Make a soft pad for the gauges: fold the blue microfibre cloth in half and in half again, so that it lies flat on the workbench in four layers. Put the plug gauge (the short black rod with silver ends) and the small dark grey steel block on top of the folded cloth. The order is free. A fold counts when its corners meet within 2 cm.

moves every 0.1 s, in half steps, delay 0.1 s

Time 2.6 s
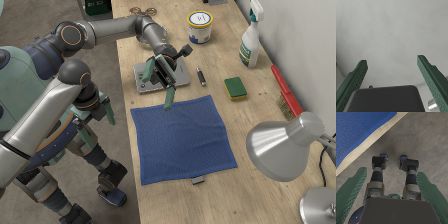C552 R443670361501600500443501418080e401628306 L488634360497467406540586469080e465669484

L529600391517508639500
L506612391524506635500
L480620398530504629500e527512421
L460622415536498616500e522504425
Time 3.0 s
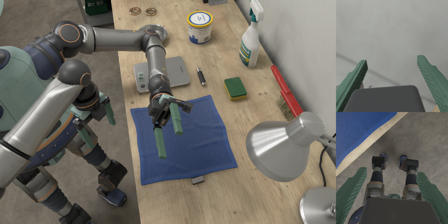C552 R443671361501600500443500418080e401628306 L492659333517494402433573484080e473676462

L462606446538490594500e515500437
L486576481538480566500e511496456
L514546512537474541500e507496473
L530530533536472528500e503500482
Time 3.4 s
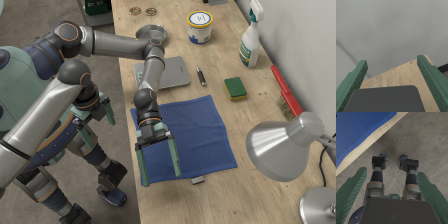C552 R443670361501600500443501418080e401628306 L488677328525531408406532486080e476676452

L527526544533474524500e501502486
L516530549534474526500e502500485
L497538542533472539500e506492475
L476544522528468558500e510482463
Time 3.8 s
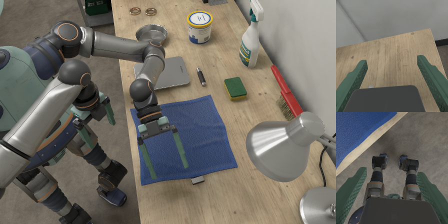C552 R443671361501600500443501418080e401628306 L491683337531558425405514472080e476676448

L460546503523464565500e513472457
L456544497520462560500e512468455
L457538498520460556500e510466459
L460530503520460549500e508466463
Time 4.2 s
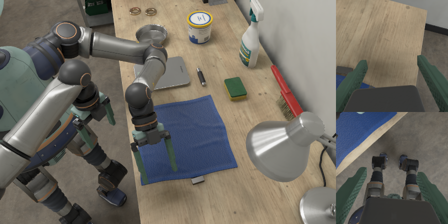C552 R443671361501600500443501418080e401628306 L483692337519578440416482450080e478671440

L462526507522458543500e506466464
L467522511524458539500e504466465
L472516515524458532500e503464466
L475512517524458528500e501466467
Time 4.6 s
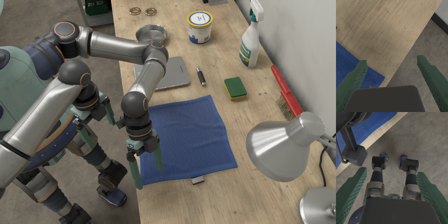C552 R443670361501600500443501418080e401628306 L474697340507592461448470420080e480662430

L478508518523460523500e501466474
L481506519523460519500e499470475
L484504519522462513500e498470478
L487500517521464511500e497472480
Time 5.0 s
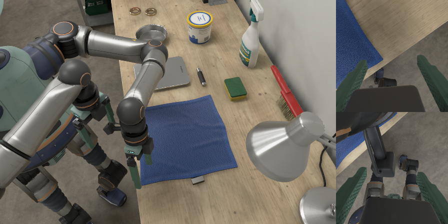C552 R443670361501600500443501418080e401628306 L470698343503597477476478405080e480657426

L489498516518468510500e496476479
L492498517516470507500e497478483
L493496516515472505500e499478487
L494496513514476503500e497480490
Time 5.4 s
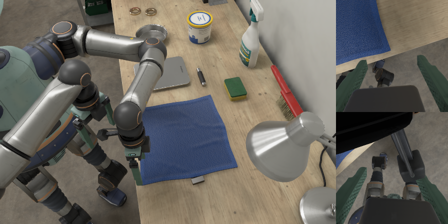C552 R443671361501600500443501418080e401628306 L468698347501600492504492400080e479650421

L496496512511482503500e498486492
L496496509507484500500e498488492
L497498507507488500500e498490492
L498498504505492501500
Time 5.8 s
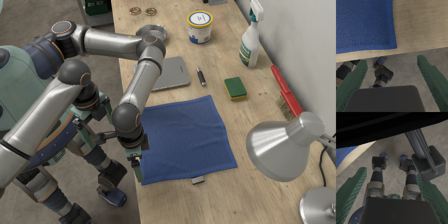C552 R443671361501600500443501418080e401628306 L467697349500600499516499401080e478647419

L501498502503494501500
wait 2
L500500500
hold
L500502500500500500460
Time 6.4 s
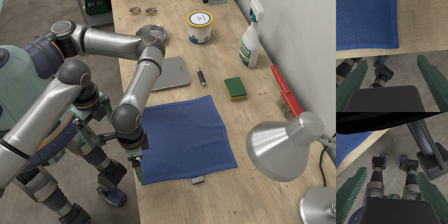C552 R443671361501600500443501418080e401628305 L467697350500600500519500402080e478647419

L500516500500500500460
L500530500500502500460
L498544501500502500462
L498550501
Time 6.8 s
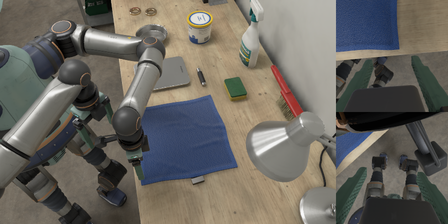C552 R443670361501600500443501418080e401628305 L467700350500600500518500402057e478648419

L500546500
L500534500499500498500
L500520500
hold
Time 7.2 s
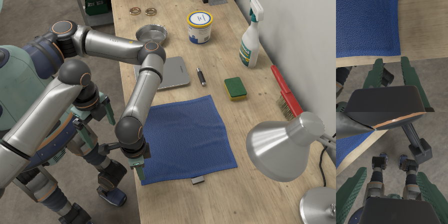C552 R443670361501600500443501418080e401628305 L467710350500600500518500402028e478653420

L500500500
hold
R496500498
R479498480e475484478
R459494459e456480459 Le498494501
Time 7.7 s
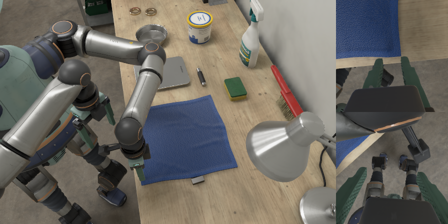C552 R442671360501600500443500418080e398626303 L467711350501600500518500402028e478654420

R442490444e446492442
R432488434e431486437
R430490430e420482438
R432490434e422494445
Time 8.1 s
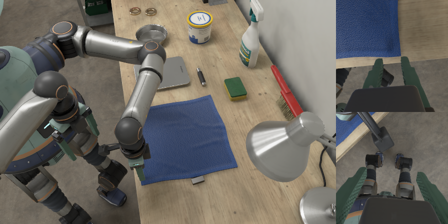C552 R429668347502600500443501418080e384623290 L467711350501600500518500402028e478653420

R440492443e434504456
R455494457e449506470
R477496477
R491498494
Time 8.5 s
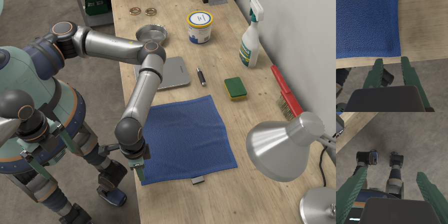C552 R418667337502600500443501418080e373624283 L467711350501600500518500402028e478653420

hold
hold
L499504498
L501518495501496502500
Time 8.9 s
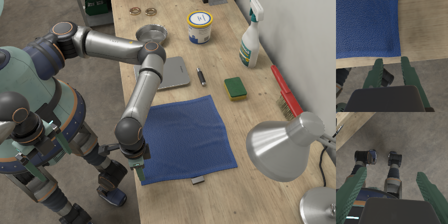C552 R416667336501600500443501418080e372624283 L467711349501600500518500402028e478653420

L505534492501492502500
L503540493
L501534497500496500500
L499522498
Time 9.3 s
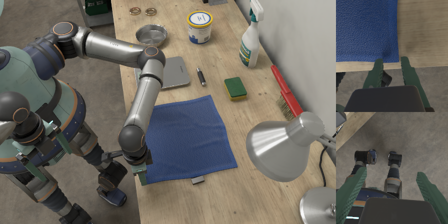C552 R417667336501600500443501418080e372624283 L468718348500600500522500402028e477657418

L500510500
L500506500
L500506500
hold
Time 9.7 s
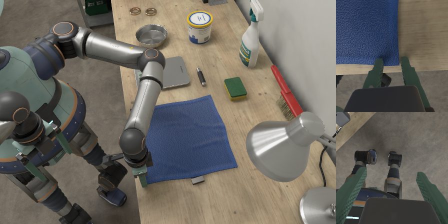C552 R417667336501600500443501418080e372624283 L468720348500600500522500403028e477658418

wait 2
L500502500
L500504500
L500506500
L500506500
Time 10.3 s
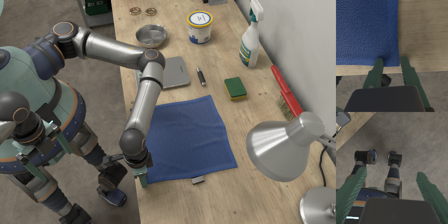C552 R417667336501600500443501418080e372624283 L467721348500600500522500403028e477659418

L500506500
hold
hold
hold
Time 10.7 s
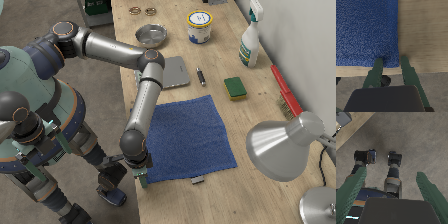C552 R417667336501600500443501418080e372624283 L468722348500600500522500403028e477659418

hold
L500504500
L500506500
L500508500
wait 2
R502500499
L499506505
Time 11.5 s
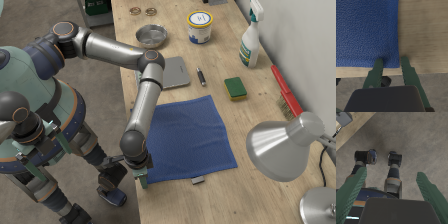C552 R417667336501600500443501418080e372624283 L468722348500600500522500403028e477659418

L497506511500500500490
L497506514500500500490
L498508515500500500490
L499508510498500501491
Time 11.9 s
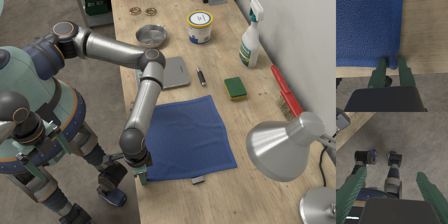C552 R417667336501600500443501418080e372624283 L467722350500600500522500402017e478659420

L499506505501500502492
L499506503500500500495
hold
hold
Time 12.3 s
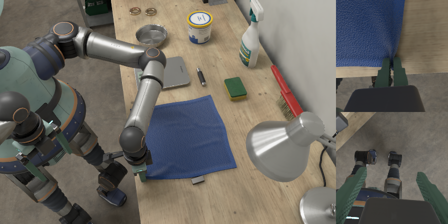C552 R417667336501600500443501418080e372624283 L467722351500600500522500402004e478659421

L500482504
L498464513501500502500
L496446528502500503490
L491436547503502505500
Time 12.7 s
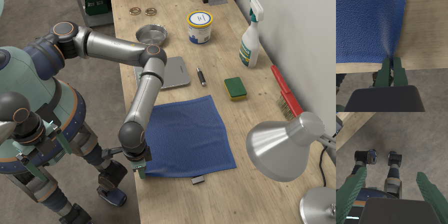C552 R417667336501600500443501418080e372624283 L466715354499600500522501402004e479656424

L487436564504502507500
L486446577505502509500
L484458585505502509500
L482468590506502510500
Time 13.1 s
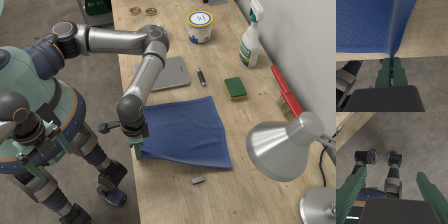C552 R417667336501600500443501418080e372624283 L463703370494600503520504402004e481652437

L482478593506502510500e499488580
L483488595506502510500
L481500596506502510500
L482508593506502510500
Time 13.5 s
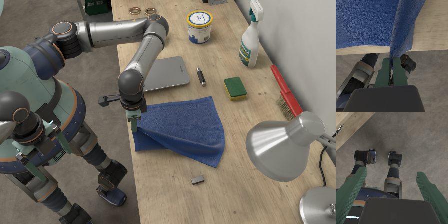C552 R417667336501600500443501418080e372624283 L460700388488599506519508402004e481651451

L482518590506502510500
L483526583505502509500
L486528565504500507500
L490524546505500504500
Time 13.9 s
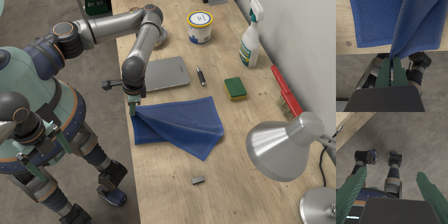C552 R417667336501600500443501418080e372624283 L456705408481598509517513402004e474653473

L496514524
L498506508
hold
hold
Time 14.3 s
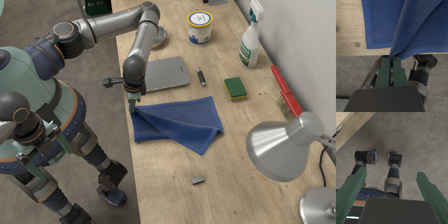C552 R417667336501600500443501418080e372624283 L455707411480597511517514403004e473654476

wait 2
L499512514
L498528532
L498538539
L497538534
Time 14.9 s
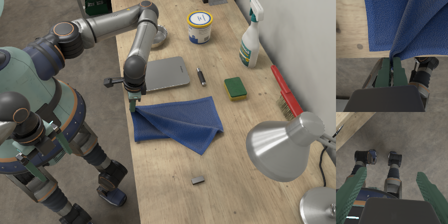C552 R417667336501600500443501418080e372624283 L455710415480597511517514403004e471654479

L498536527
L500530519500500500526
L500518512
L498504508
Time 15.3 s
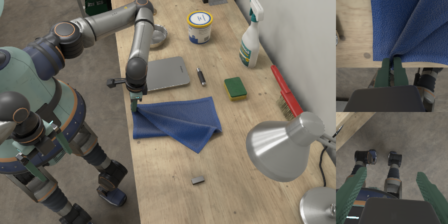C552 R417667336501600500443501418080e372624283 L455718421480597511517514403010e467655485

L498496508
L499492510
L500486507
L499482505
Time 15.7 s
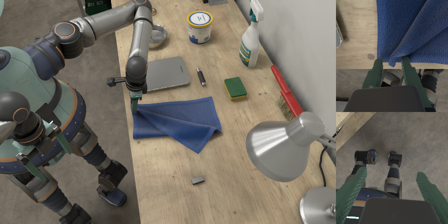C552 R417667336501600500443501418080e372624283 L454718423480597511517514403030e465654488

L500488504
L501496502
hold
hold
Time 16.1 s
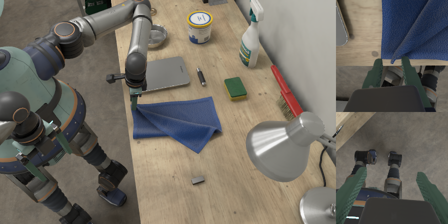C552 R417667336501600500443501418080e372624283 L454715424480597511517514403030e465654488

L513480487498506501500
L531462474497512499500
L548460459493518497500
L559468447491526496500e531492455
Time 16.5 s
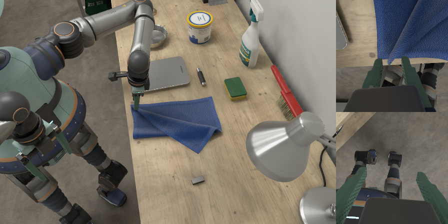C552 R417667336501600500443501418080e372624283 L460709418482598510509511401030e468653484

L564476444491530496500e533490450
L564482444491530494500e529498447
L561490446491532494500e525502449
L559496447491532494500
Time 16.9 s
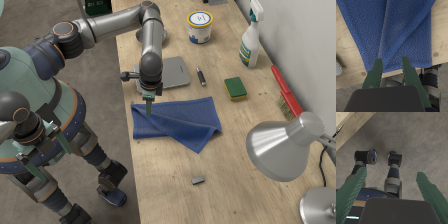C552 R417667336501600500443501418080e372624283 L472705408486599507489506401030e473653475

L559498447491530494500
L561500446491530494500
L559504447493532492500
L561508446493532492500
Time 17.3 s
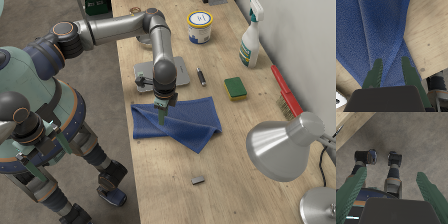C552 R417667336501600500443501418080e372624283 L487705395492600504463501407030e479653462

L563512445493532492500
L564516444493530492500
L563524445496528493500e508504444
L558530449496524493500e506504445
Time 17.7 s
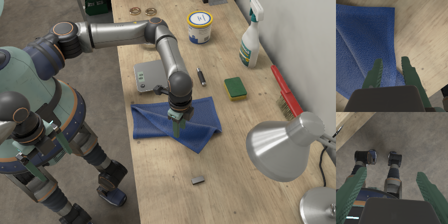C552 R417667336501600500443501418080e372624283 L501708383497600501443499418030e481655449

L543532460497516495500e503506458
L528530476
L514516489
hold
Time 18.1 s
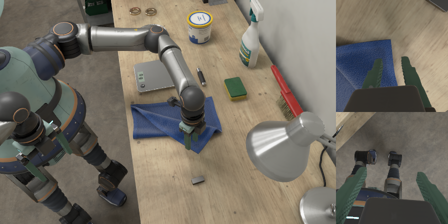C552 R417667336501600500443501418080e372624283 L508714377499600500437500422030e481656443

L500502500
hold
L501504502
L508520502
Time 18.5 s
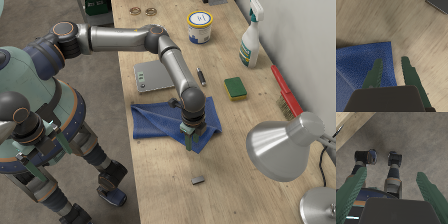C552 R417667336501600500443501418080e372624283 L508714377499600500437500422030e481656442

L518538503500498500500
L515544502
L507538500
L502524499501500497500
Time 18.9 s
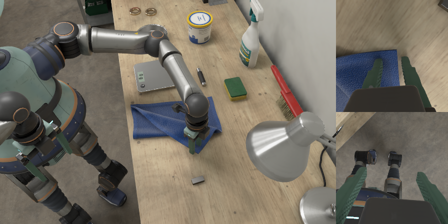C552 R417667336501600500443501418080e372624283 L511722377500600500438500421030e481660441

L503518501
L505514504
L507510508499500503471
L510510513
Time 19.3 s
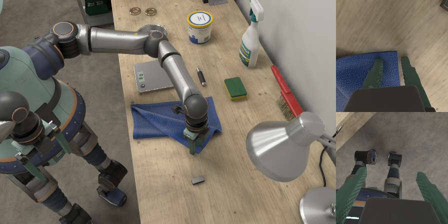C552 R416667336501600500443501418080e372624283 L512722378501600500438501421025e481660441

L510508513
hold
L501508502
hold
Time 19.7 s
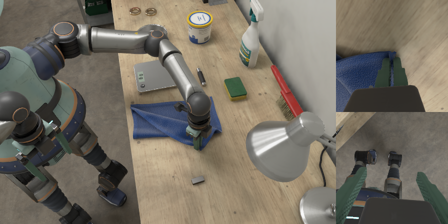C552 R416667336501600500443501418080e372624283 L513722379500600500438500421004e481660442

hold
L500482504
L503460512500496500500
L508442528500484500500
L508434544500474500500
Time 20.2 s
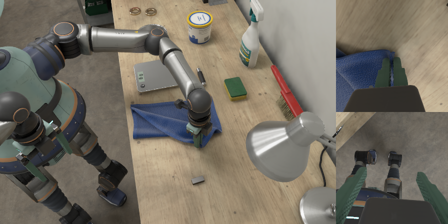C552 R417667336501600500443501418080e372624283 L514717381500600500440500420004e481657446

L511440557500468500500
L514454562501466502500
L515466563501466502500
L514474566500464500500
